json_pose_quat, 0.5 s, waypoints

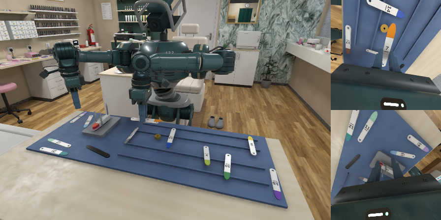R 497 -228 137, -1 1 -100, -68 -73 0, 30. L 486 56 111, 2 1 -100, 99 13 2, 17. Base. Camera 1073 310 442, -87 -25 -43, -27 96 0
{"right": {"position": [0.497, -0.228, 0.137], "rotation": [0.002, -0.930, 0.367, 0.005], "gripper": 0.030}, "left": {"position": [0.486, 0.056, 0.111], "rotation": [0.006, 0.658, 0.753, 0.009], "gripper": 0.017}, "base": [0.000, 0.000, 0.000]}

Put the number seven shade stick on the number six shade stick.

{"right": {"position": [0.565, -0.298, 0.128], "rotation": [-0.001, -0.709, 0.705, 0.003]}, "left": {"position": [0.456, -0.066, 0.127], "rotation": [-0.001, 0.931, 0.365, -0.001], "gripper": 0.000}}
